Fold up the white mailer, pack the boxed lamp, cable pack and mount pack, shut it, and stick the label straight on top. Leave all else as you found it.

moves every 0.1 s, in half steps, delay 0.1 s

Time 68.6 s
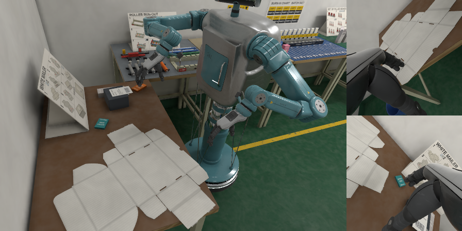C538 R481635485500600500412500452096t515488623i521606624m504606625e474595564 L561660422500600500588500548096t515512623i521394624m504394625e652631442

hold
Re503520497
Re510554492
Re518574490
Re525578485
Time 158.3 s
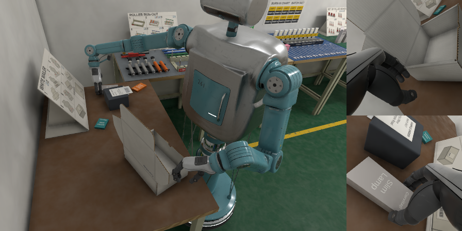C538 R400685538500598519518519403053t515512624i521580626m504581626e459615549 L523662371479598502597521489029t515475624i521431625m504431625e603661399

Rt500495500i500505500m500505500
Rt500495500i500505500
hold
hold
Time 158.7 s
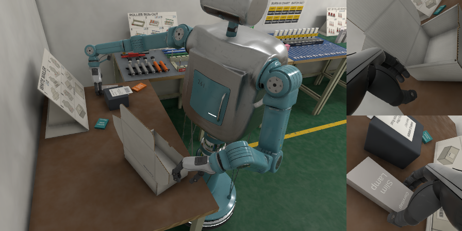C538 R400685538500598520518519404062t515509624i521585626m504586626e459615549 L523662371479598502597521489029t515475624i521431625m504431625e603661399

R504500501497500500500
R522502506489500501500
R540500512479500500500
R551500515474500499500e538482557
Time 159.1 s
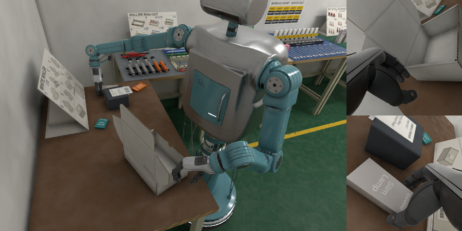C538 R402685538500599516518516403064t515507624i521586626m504586626e461615551 L523663371479598502597521489029t515475624i521431625m504431625e603661399

R548500512474500499500
R530500508484500500500
hold
hold
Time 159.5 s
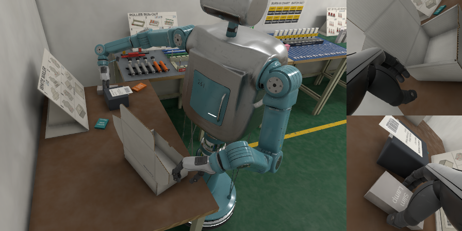C538 R411685540500600501518501402064t515507624i521586626m504586626e468612561 L523662371479598502597521489029t515475624i521431625m504431625e602661399

R500500500t500503500i500498500m500497500
Rt500509500i500492500m500491500
Rt500512500i500489500m500488500
Rt500501500i500499500m500500499
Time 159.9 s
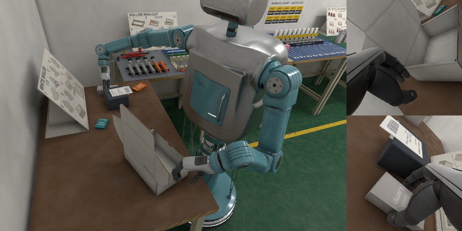C538 R411685540500600500518500402058t515510624i521583626m504583626e468611561 L523662371479598502597521489029t515475624i521431625m504431625e602661399

Rt500506500i500499500m500500499
Rt501514498i500494499m500497499
R500498500t501519497i499489498m501494499
R500488500
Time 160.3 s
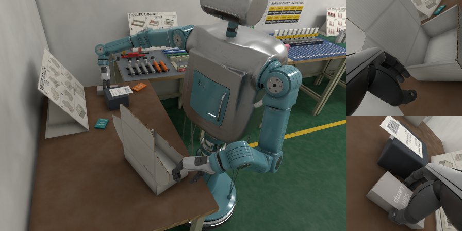C538 R411685540500600500518500402050t515515625i521580626m504581625e468611561 L523662371479598502597521489029t515475624i521431625m504431625e602661399

R500474500t501519496i499486498m500490498
R500448503499502502500i500486498
R500426500
R501416496498500499500e513458522
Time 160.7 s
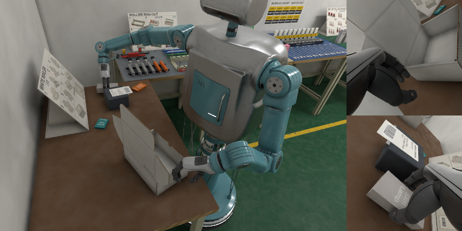C538 R411679540499600500517500401048t516516624i521579625m504579625e469606564 L523662371479598502597521489029t515475624i521431625m504431625e602661399

R501420496
R500448503
R500480503
hold
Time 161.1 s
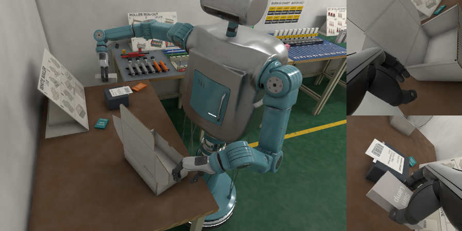C538 R411664540500600500517500401048t516516624i521578625m504579625e471601568 L523662371479598502597521489029t515475624i521431625m504431625e603661399

hold
R531490471488486492500
R561480442475472483500
R573478429470468479500e506510502
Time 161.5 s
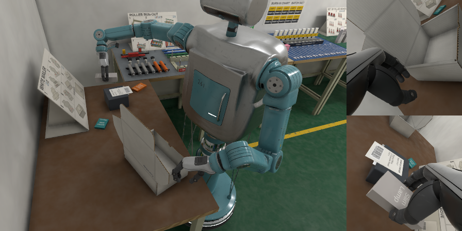C538 R413663538502600497521496402048t516516624i521578625m504579625e472602568 L523662371479598502597521489029t515475624i521431625m504431625e602661399

R575478427470468479500e504508501
R576480428470468479500e501512498
R576478428469470481500e501512498
R576478426470472482500e506512500
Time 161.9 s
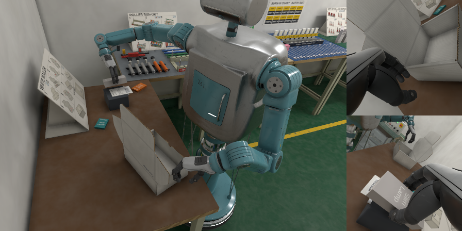C538 R429658522519596479540472413048t516516624i521578625m504579625e473604568 L523662371479598502597521489029t515475624i521431625m504431625e602661399

R576480426473472485500e504516498
R576480426475474486500t500520496e503516497
R577478427476478487500e504516498
R579478425478480492500e504514498
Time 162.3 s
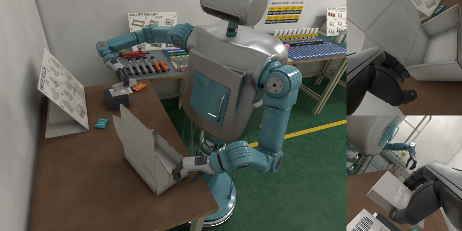C538 R446654506535588467552452429048t516516624i521578625m504579625e473607568 L523663371479598502597521489029t515475624i521431625m504431625e602661399

R577478424481482494500e501514496
R576478423484484497500e498512493
R574480421489488498500e492508491
R568486419490490499500
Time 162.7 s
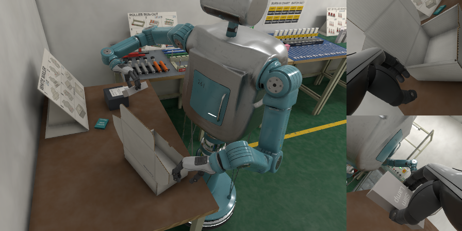C538 R462649490543581461559442444048t515516624i521578625m504579625e474609567 L523662371479598502597521489029t515475624i521431625m504431625e602661399

R560494414493492502500
R551502406496496505500
R543510399499498507500
R538514395502500510500
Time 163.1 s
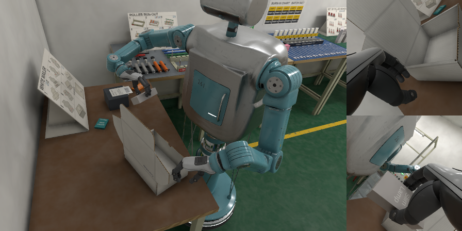C538 R475648472545580461563441450048t515516624i521578625m504579625e470615561 L523662371479598502597521489029t515475624i521431625m504431625e602661399

R537514391505502512500
R537512391509504514500
R538512393512506516500
R538514393515508519500
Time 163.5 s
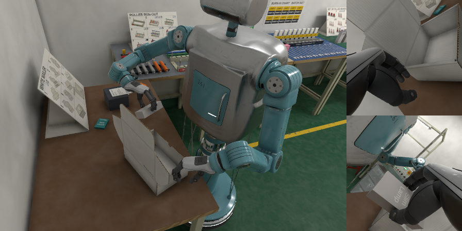C538 R483651451538585465568448447048t515516624i521578625m504579625e465628545 L523662371479598502597521489029t515475624i521431625m504431625e602661399

R538514390517510520500
R538514390520510520500
R540514391521512521500
R540514391524514524500
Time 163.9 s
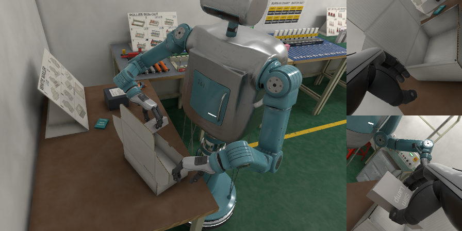C538 R490655429524594475570465438048t515516624i521578625m504579625e460635522 L523662371479598502597521489029t515475624i521431625m504431625e602661399

R540514391524514524500
R537518397526514522500
R534526407524512521500
R524542430517508515500
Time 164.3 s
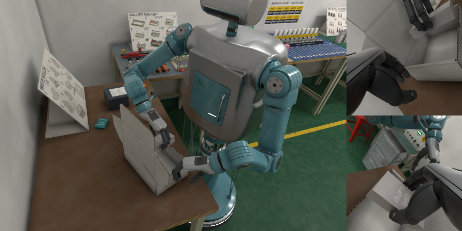C538 R498658407507599492568489428048t515516624i521578625m504579625e461634493 L523662371479598502597521489029t515475624i521431625m504431625e602661399

R515560452506504508500
R507580474502502504500
R501594490
R500584497
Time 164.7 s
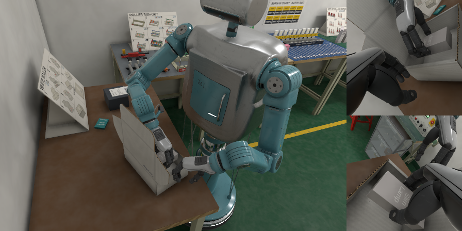C538 R501670396500600500566500425048t515516624i521578625m504579625e467635481 L523662371479598502597521489029t515475624i521431625m504431625e602661399

R500560500t501515498i500491499m500494499
R500530500t500505500i500497500m500498500
R500512500t500499500i500501500m500501500
Rt500499500i500501500m500501500
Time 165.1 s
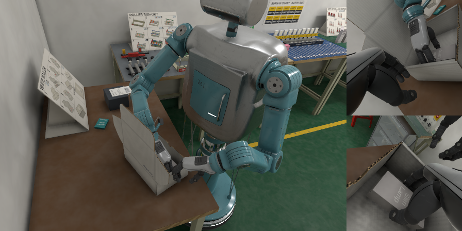C538 R501684396500600500566500425049t515515624i521578625m504579625e470639482 L523662371479598502597521489029t515475624i521431625m504431625e602661399

Rt500499500i500502500m500502500
Rt500499500i500502500m500502500
Rt500496500i500504500m500505500
Rm500505500
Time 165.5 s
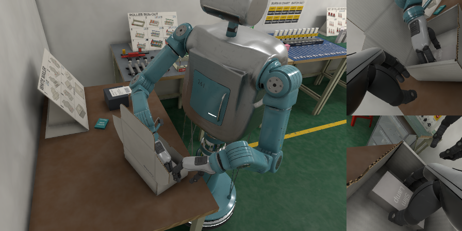C538 R501684396500600500566500425054t515512624i521581625m504581625e470639482 L523662371479598502597521489029t515475624i521431625m504431625e602661399

Rm501505500
Rt500499500
hold
hold
R500454500t500497500i500503500m500504500
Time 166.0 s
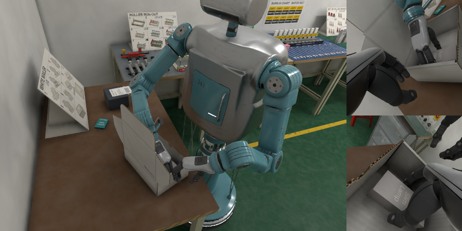C538 R501684396500600500566500425061t515509624i521584625m504587625e470639482 L523662371479598502597521489029t515475624i521431625m504431625e602661399

R499410502498500499500i500504500m500505500
R496398507497502497500t500497500m500503500
R493414517495502493500m500499500
R484434536488502487500
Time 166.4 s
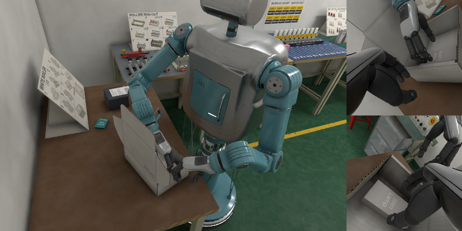C538 R501670397500600499565499424068t515506624i521587625m504591625e467635482 L523662371479598502597521489029t515475624i521431625m504431625e602661399

R475454558480504480500
R468474581474506475500
R462488597471506475500
R459496605471504475500
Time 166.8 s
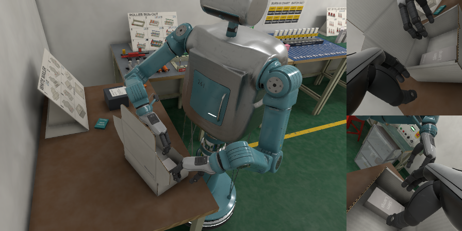C538 R497659408513598485562480424068t515506624i521588625m504589625e462637499 L523662371479598502597521489029t515475624i521431625m504431625e602661399

R459498608473504476500
R458500609474504478500
R459500608477502480500
R459498608481500486500
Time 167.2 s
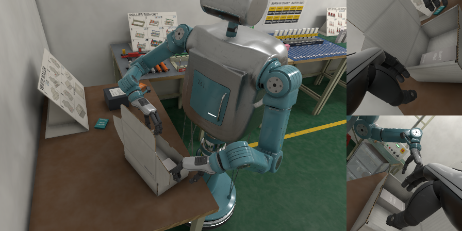C538 R489657429528589465554455428068t515506624i521588625m504589625e464636531 L523662371479598502597521489029t515475624i521431625m504431625e602661399

R460498606485500490500
R460498606490498494500
R460498606493498496500e521434579
R460498606499496502500
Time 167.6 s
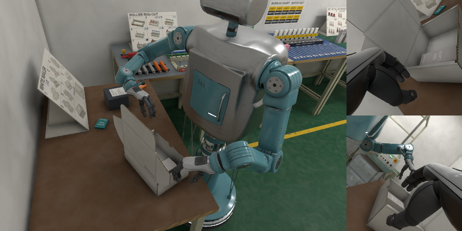C538 R481656451535582455550443435068t515506624i521588625m504589625e471627554 L523662371479598502597521489029t515475624i521431625m504431625e603661399

R461496605503492505500
R460494603506490511500
R463494603509490514500
R466498603515488516500
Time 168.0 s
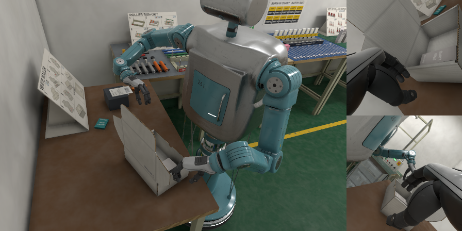C538 R473654473534584457555445437068t515506624i521588625m504589625e474612567 L523662371479598502597521489029t515475624i521431625m504431625e602661399

R470502604520486520500
R474508605524484524500
R479512606526484525500
R481516606529482528500e535494520
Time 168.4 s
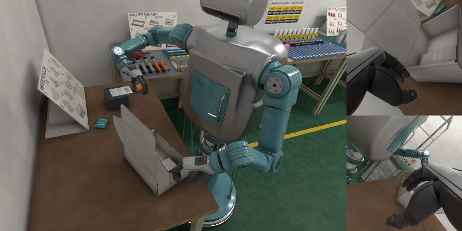C538 R466655495525592470567462437068t515506624i521588625m504589625e482610573 L523662371479598502597521489029t515475624i521431625m504431625e602661399

R484518606532482531500e534490519
R484520606530482529500
R483520607529484525500
R483520610521490516500
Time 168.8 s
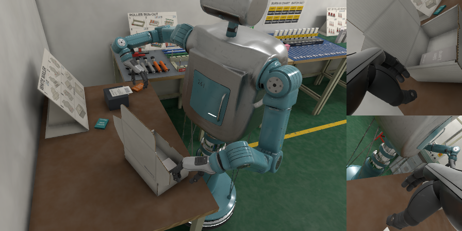C538 R462658517507599491580489441068t515506624i521588625m504589625e491609577 L523663371479598502597521489029t515475624i521431625m504431625e602661399

R482520612
R482520612e529498509
R482522609e522492508
R485526596
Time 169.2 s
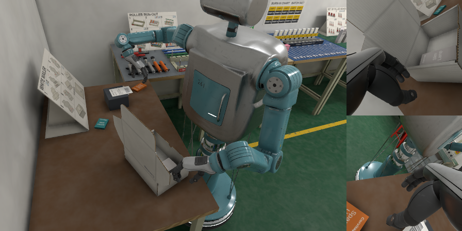C538 R458662540500600499583499445068t515506624i521588625m504589625e498610580 L523662371479598502597521489029t515475624i521431625m504431625e602661399

R491534577
R495548549
R497556524
R499538510
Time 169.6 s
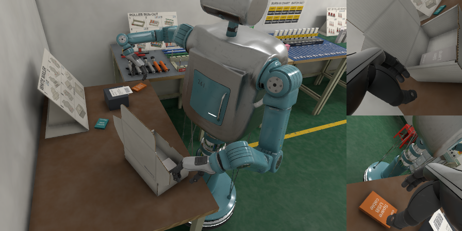C538 R456669556500600499583499445068t515506624i521588625m504589625e500610580 L523662371479598502597521489029t515475624i521431625m504431625e603661399

hold
R500502500
hold
hold
R500524503500494500500
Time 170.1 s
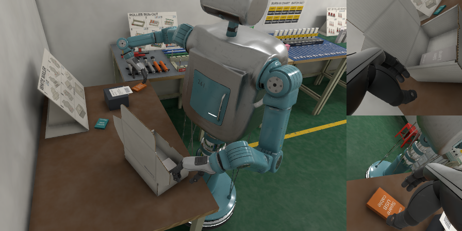C538 R455674557500600500583500445068t515506624i521588625m504589625e499611579 L523662371479598502597521489029t515475624i521431625m504431625e603661399

R500550503500490500500
R500562503500490500500
R500558500e485508492
R500536500
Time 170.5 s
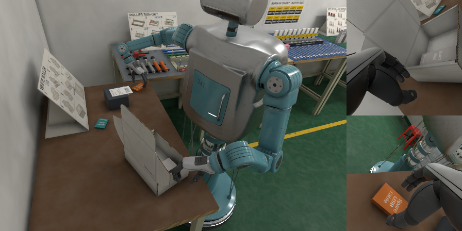C538 R455682557500600500586500449068t515506624i521588625m504589625e497613578 L523662371479598502597521489029t515475624i521431625m504431625e603661399

hold
hold
Rt500503500i500497500m500497500
Rt500509500i500491500m500492500
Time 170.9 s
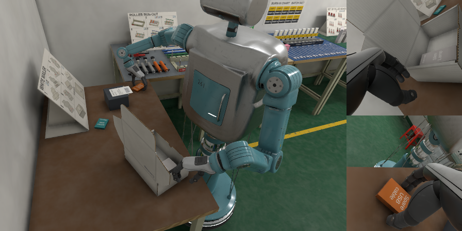C538 R455687557500600500586500450068t515506624i521588625m504589625e495613578 L523662371479598502597521489029t515475624i521431625m504431625e602661399

Rt500512500i500488500m500488500
Rt500512500i500488500m500488500
Rt500501500i500499500m500499500
Rt501508499i499495499m500500499
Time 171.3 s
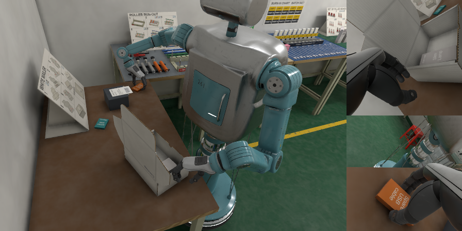C538 R455687557500600500586500450047t515515624i521577626m505577626e495613578 L523662371479598502597521489029t515475624i521431625m504431625e602661399

Rt501516497i499491498m500498498
Rt501518497i499488498m500495499
R500498500t501519497i500485498m500493499
R500488500
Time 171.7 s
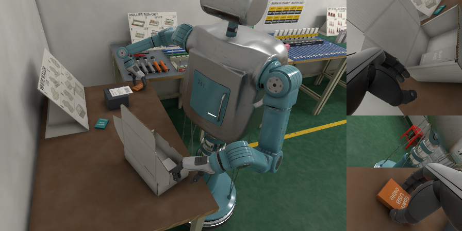C538 R455687557500600500586500450045t515518624i521577625m505578625e495613578 L523662371479598502597521489029t515475624i521431625m504431625e602661399

R500474500
R500448500t502520496
R500430500
R500448500
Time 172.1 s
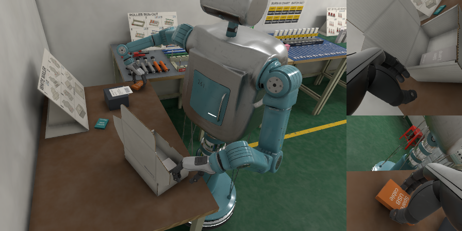C538 R455681557500600500586500450044t515517624i521576625m505576625e497612579 L523662371479598502597521489029t515475624i521431625m504431625e602661399

hold
hold
hold
hold
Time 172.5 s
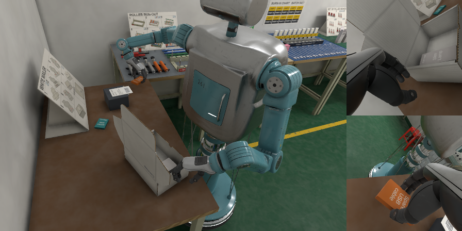C538 R455674557500600500586500450044t515517624i521576626m505576625e498610579 L523662371479598502597521489029t515475624i521431625m504431625e602661399

R519486461
R537472421497500500500e522500506
R546466405493498499500
R546466405486498495500
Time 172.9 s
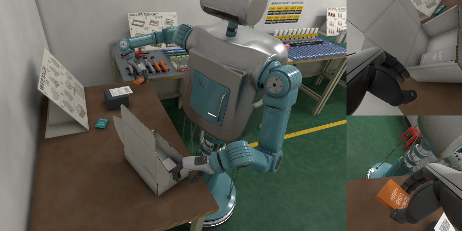C538 R459672550500600500586500450044t515517624i521576626m505576625e500611580 L523662371479598502597521489029t515475624i521431625m504431625e602661399

R543468405480500496500
R545468406477500496500
R546468405478498494500
R545468406478498494500e495508496
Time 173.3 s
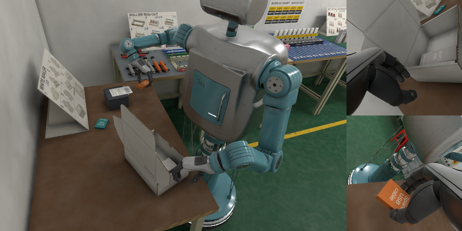C538 R468665529502599488587493451044t515517624i521576626m505576625e504614580 L523663371479598502597521489029t515475624i521431625m504431625e603661399

R543468405481500494500
R542470404484502494500
R536476401486502495500
R529486397488504495500
